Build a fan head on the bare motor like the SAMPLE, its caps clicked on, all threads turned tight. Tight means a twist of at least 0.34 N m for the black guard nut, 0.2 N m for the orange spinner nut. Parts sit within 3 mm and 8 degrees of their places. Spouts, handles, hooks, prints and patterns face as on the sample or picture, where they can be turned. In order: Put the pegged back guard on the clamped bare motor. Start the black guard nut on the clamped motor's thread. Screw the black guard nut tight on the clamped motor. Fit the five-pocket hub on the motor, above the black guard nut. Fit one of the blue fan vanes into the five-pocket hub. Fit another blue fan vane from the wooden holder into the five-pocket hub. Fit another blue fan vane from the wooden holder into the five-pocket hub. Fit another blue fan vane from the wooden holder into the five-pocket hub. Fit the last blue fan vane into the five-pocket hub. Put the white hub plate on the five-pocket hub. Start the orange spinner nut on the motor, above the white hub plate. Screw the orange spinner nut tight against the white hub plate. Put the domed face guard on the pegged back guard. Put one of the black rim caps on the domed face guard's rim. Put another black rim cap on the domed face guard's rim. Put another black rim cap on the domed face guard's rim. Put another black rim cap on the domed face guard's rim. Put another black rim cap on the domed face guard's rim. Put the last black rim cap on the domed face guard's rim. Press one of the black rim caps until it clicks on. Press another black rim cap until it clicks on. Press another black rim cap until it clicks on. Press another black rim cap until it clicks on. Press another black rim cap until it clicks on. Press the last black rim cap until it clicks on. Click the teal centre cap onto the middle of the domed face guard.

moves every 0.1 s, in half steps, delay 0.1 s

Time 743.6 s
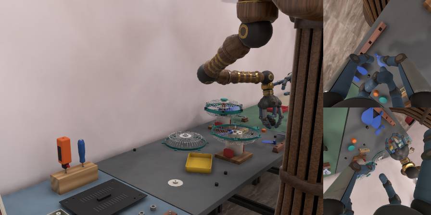C513 R697595752427554459452416474024t500478679i646500657m500522679r354500658e776547679 L660638689514598483426499433000t500524679i525500679m500526613r475500679e557556654

L502532496
L498512497
hold
L499498498
hold
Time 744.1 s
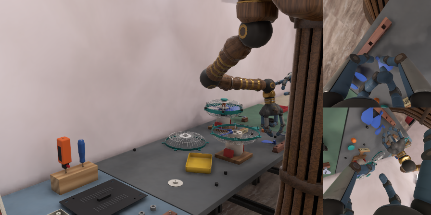C513 R697595752427554459452416474024t500478679i646500657m500522679r354500658e776547680 L662647689515598485427501432000t500524679i525500679m500526613r475500679e559560652

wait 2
R498498497 L496498498
hold
L496498498
R498496497
hold
Lt500491501
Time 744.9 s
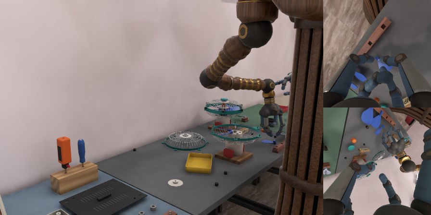C513 R697595752427554459452416474024t500478679i646500657m500522679r354500658e776547680 L661646689515598485427501432000t500524679i525500679m500526613r475500679e559560652

Lt500480492
Lt500471481
Lt500470476
Lt500477479
Lt500482482
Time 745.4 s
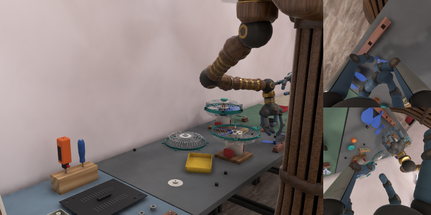C513 R697594752427554459452416474024t500478679i646500657m500522679r354500658e776547680 L661646689515598485427501432000t500490659i525500679m500526613r475500679e559560652

Lt500483482
Lt500483477
Lt500487483
Lt500489485
Lt500489485
hold
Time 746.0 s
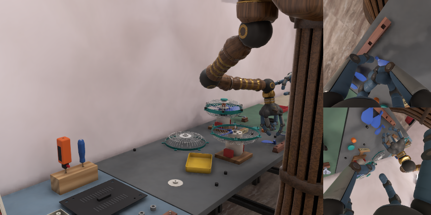C513 R697594752427554459452416474024t500478679i646500657m500522679r354500658e776547680 L661646689515598485427501432000t500480648i525500679m500522613r475500679e559560652

Lt500489485
Li494500500r505500500
Lt500489484
Lt500489485
hold
Lr501500500
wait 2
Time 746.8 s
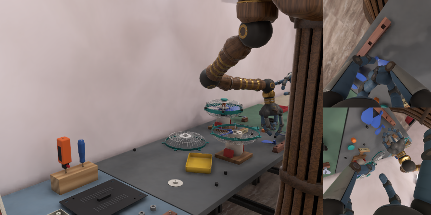C513 R697594752427554459452416474024t500478679i646500657m500522679r354500658e776547680 L661646689515598485427501432000t500480647i520500679m500522613r480500679e559560652

Lt500489485
hold
Lt500489485
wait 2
L502510492
L505524488t500489485
L506536487
L506538490500500500500
L504530491t500489485
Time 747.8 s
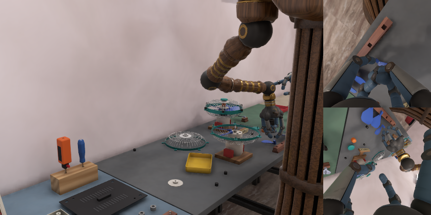C513 R697594752427554459452416474024t500478679i646500657m500522679r354500658e776547680 L662652687515598484427500432000t500480647i520500679m500522613r480500679e561564650

L500520496
R498498497
hold
hold
hold
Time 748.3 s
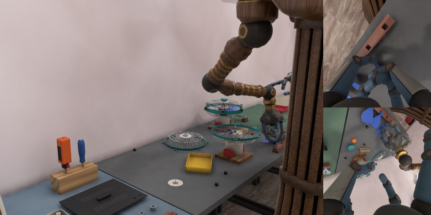C513 R697595752427554459452416474024t500478679i646500657m500522679r354500658e776547680 L663656687515598484427500432000t500480647i520500679m500523612r480500679e562565649

Lt500489485i492500499r508500499
Lt500489485
Li494500500r507500500
Li497500500
Lt500489485i495500500r505500500
Li493499498r507500498
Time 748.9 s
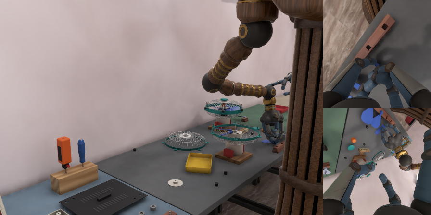C513 R697595752427554459452416474024t500478679i646500657m500522679r354500658e776547680 L663656687515598484427500432000t500480647i515500680m500522613r486500680e562565649

Li491499497r508500497
Li489499494r508500495
Lr507500495
Lt500489485i491499494r504500496
hold
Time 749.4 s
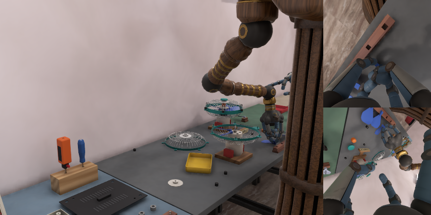C513 R697595752427554459452416474024t500478679i646500657m500522679r354500658e775547680 L663656687515598484427500432000t500480648i513500680m500523612r486500680e562565649

hold
L497488499e501488509
L497470502
L496444505
L492426507
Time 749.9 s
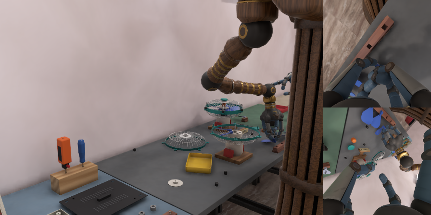C513 R697595752427554459452416474024t500478679i646500657m500522679r354500658e776547680 L662652687515598485427501432000t500480647i512499679m500522612r485500680e561563650

L487418510504500495500e471468510
L480420514508500490500e458472504
L474434515512500486500e445484488
L470448515515500482500
R491498493498500501500 L466458518518498480500
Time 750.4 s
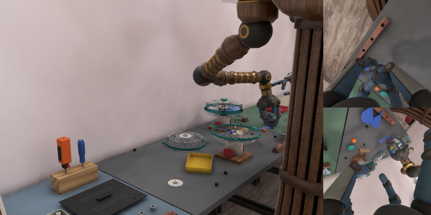C513 R697594752427554459452416474024t500478679i646500657m500522679r354500658e776547680 L657631692525597494427514433000t500480647i512499679m500522612r485500680e546556649

R483502487495502508500 L466462518518498480500
R471504478492502514500 L466462518518500480500
R463506473488502519500e483536494 L468460517520500479500
R457508470486502520500e478540494 L468462517520498479500
R454508469485504523500e475546489 L468462517520498479500
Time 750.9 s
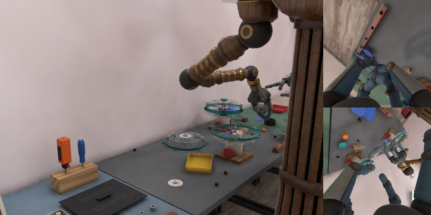C513 R688596746420541456463409483024t500478679i646500657m500522679r354500658e773555677 L649620698543590511434540437000t500480648i512499679m500523612r485500680e529560636

R453508467485504523500e473550486 L466462518520500479500
R456508468485502523500e471550487 L466462518520500479500
R456508468485502523500e470550485 L468462517520498479500
R453508467485504523500e468550482 L468462517520498479500
R453508467485504523500e466550481 L469464518520498479500
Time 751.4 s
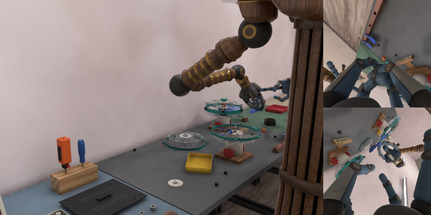C513 R675597739412516455483401497024t500478679i646500657m500522679r354500658e766569671 L640610704559576528444563446000t500480647i512499679m500522612r485500680e518566620

R453508467485502523500e464550482 L469464518520500479500
R450508467487502521500e464548482 L468464517520500479500e477516449
R446506467489502520500e465546479 L468462517520498479500e481516451
R439502464490502515500e466540478 L469464518521498481500
R433498461493502511500e471536478 L472468516519498482500
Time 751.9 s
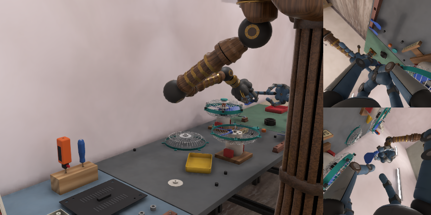C513 R661599730410494456502400509024t500478679i646500657m500522679r354500658e757582664 L633599711571557541459581459000t500480647i512499679m500522612r485500680e512570606

R430496460e477528481 L478476510512498486500
R434494462e480522486 L485484506508500490500
R448492470e484514493 L492490502
R466496481e489508497
R484498489
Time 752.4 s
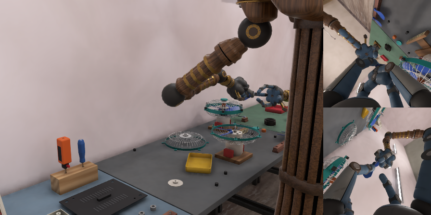C513 R645598722410492456504401510024t500478679i646500657m500522679r354500658e753587660 L629595713575548545465587465000t500480648i512499679m500523612r485500680e511572601

hold
hold
hold
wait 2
R495498496497502499500
R493498492496504500500
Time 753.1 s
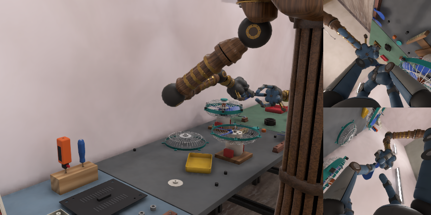C513 R645598722410491457504401511024t500478679i646500657m500522679r354500658e753588659 L629595713575548545465587465000t500480647i512499679m500523612r485500680e511572601

R489498490491506501500
R486498488488508500500
R484500484486510499500
R482500485486510499500
R479498484490508499500
